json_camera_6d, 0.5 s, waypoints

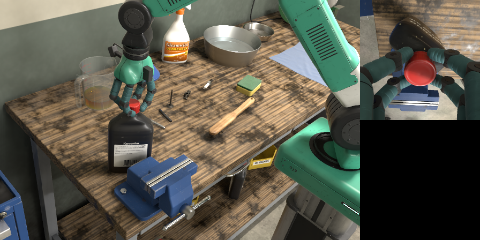R -120 -33 991, -13 78 61, 66 -39 64, 16, tips 20 -15 144, 18 17 144, -18 16 144, -18 -16 144. Camera 804, 12 -79 -61
{"arm": {"position": [-0.120, -0.033, 0.991], "rotation": [-0.740, -0.486, 0.465, 0.660, -0.394, 0.640], "gripper": 0.016, "thumb": [0.020, -0.015, 0.144], "index": [0.018, 0.017, 0.144], "middle": [-0.018, 0.016, 0.144], "ring": [-0.018, -0.016, 0.144]}}

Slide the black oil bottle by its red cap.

{"arm": {"position": [-0.122, -0.031, 0.992], "rotation": [-0.734, -0.481, 0.480, 0.670, -0.392, 0.631], "gripper": 0.090, "thumb": [0.018, -0.048, 0.147], "index": [0.018, 0.059, 0.145], "middle": [-0.018, 0.055, 0.146], "ring": [-0.018, -0.053, 0.145]}}
